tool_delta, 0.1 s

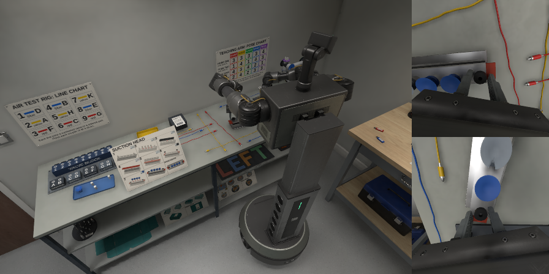R 381 1169 1483, 0 100 0, -64 0 77, 35. L 135 1169 1412, 0 100 0, -100 0 4, 35. Base. Camera 1248, -5 69 72, 100 7 0

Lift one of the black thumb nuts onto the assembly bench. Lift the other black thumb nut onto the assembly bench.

R500500500500500558500 L500500500500500558500 B500500500
